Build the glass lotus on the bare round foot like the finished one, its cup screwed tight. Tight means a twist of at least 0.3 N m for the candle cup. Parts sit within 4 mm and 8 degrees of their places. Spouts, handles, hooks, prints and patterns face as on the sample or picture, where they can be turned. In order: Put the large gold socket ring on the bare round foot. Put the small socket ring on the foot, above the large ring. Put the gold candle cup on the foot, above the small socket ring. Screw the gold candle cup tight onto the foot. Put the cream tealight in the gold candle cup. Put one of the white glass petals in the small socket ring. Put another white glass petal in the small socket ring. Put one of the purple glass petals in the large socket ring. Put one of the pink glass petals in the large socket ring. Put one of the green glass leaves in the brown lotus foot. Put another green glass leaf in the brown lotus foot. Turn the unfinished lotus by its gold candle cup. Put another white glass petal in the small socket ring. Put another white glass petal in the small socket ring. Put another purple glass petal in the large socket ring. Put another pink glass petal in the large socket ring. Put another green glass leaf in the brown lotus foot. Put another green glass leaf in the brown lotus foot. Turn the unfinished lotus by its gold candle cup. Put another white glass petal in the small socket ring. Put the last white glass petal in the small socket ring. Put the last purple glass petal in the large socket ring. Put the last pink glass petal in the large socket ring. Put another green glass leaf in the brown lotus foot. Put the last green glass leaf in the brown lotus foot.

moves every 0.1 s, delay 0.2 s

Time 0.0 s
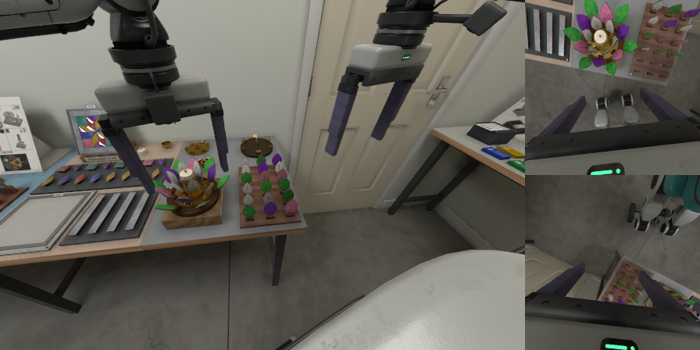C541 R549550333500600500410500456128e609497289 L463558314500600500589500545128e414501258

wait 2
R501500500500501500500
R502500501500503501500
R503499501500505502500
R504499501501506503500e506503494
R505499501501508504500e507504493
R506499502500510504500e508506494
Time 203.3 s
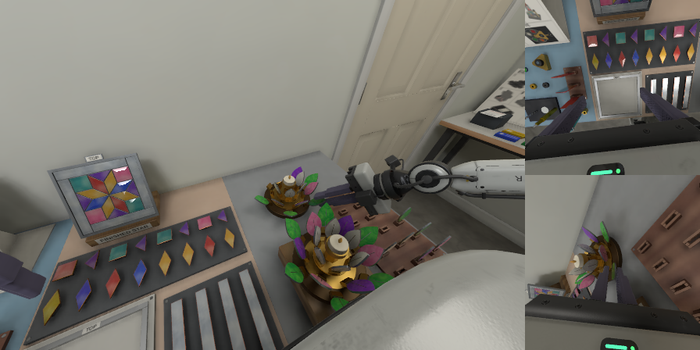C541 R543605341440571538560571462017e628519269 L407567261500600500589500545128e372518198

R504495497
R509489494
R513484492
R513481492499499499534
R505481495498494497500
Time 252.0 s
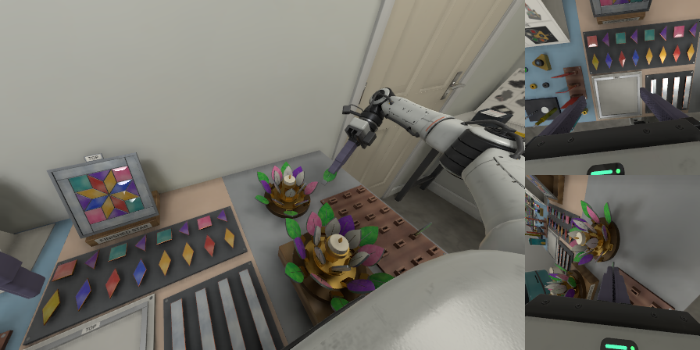C541 R552598367440572465562569537002e597546316 L407567261500600500589500545128e372519198

R489509499
hold
hold
R500500500
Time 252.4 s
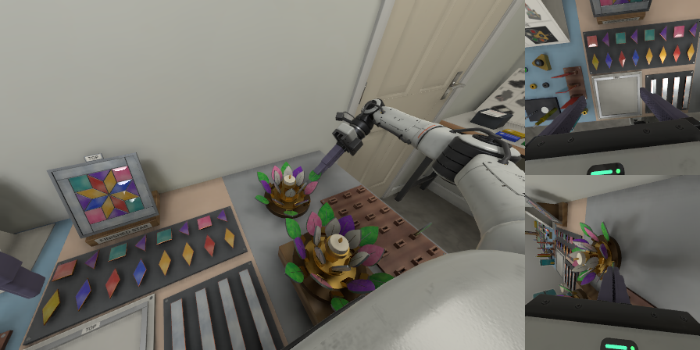C541 R547602368437570467562571533002e597548315 L407567261500600500589500545128e372519198

hold
hold
R499501499500500499500
R498502498
R498503497
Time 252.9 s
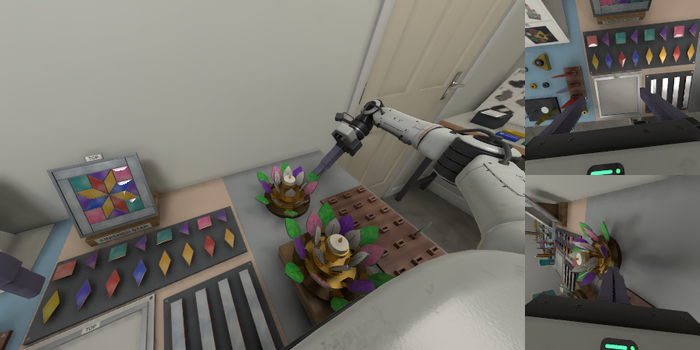C541 R546602368437571468562571533002e597548315 L407567261500600500589500545128e372519198

R498503498
R497503499
R496503499
R496504498
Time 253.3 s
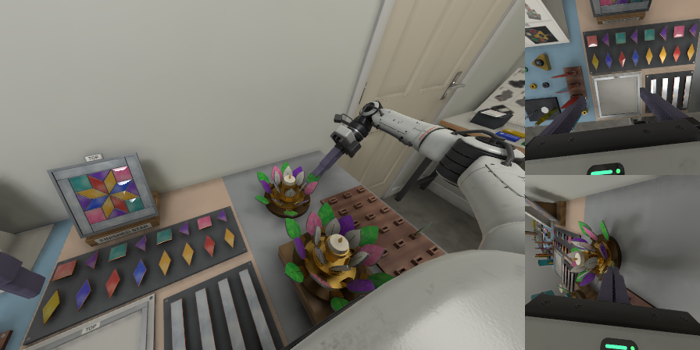C541 R545603367437571468563570533002e598549315 L407567261500600500589500545128e372519198

R497504498
R497503498
R497503498
R497503498
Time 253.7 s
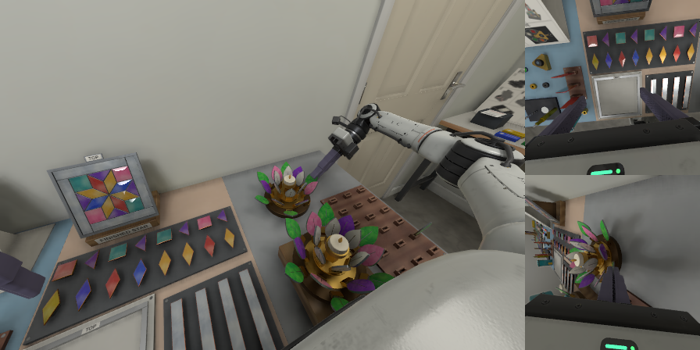C541 R544605366437571468563571533002e598549314 L407567261500600500589500545128e372519198

R498503499
hold
hold
R500500500
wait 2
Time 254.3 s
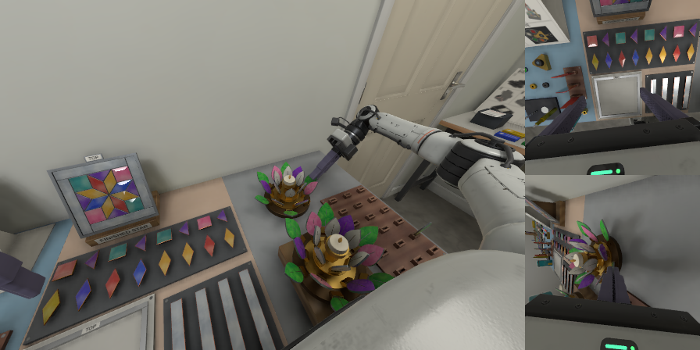C541 R543605366437571468563571533002e598550314 L407567261500600500589500545128e372519198

hold
R500500500500500500515
hold
hold
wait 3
